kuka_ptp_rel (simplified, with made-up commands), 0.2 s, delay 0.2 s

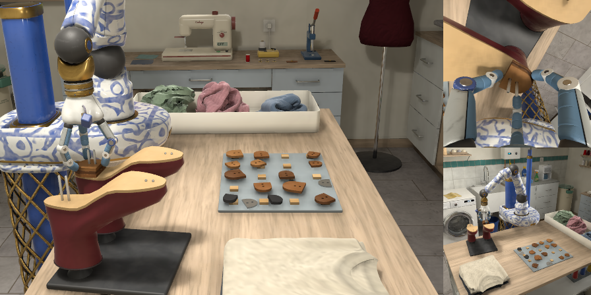R joints 53 24 -37 113 20 49 87, 107 -412 210, 2 -1 -100, -99 15 -2, 57, tips 0 -36 147, 32 18 146, -32 18 146. Torso joints 591. Base. Camera 436 -1460 637, -3 93 -36, 100 3 -2

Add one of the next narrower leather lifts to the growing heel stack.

PTP_REL {A1 -5.36, A2 -5.97, A3 -0.52, A4 1.82, A5 -5.23, A6 2.68, A7 2.64}
GRIP(57.2)
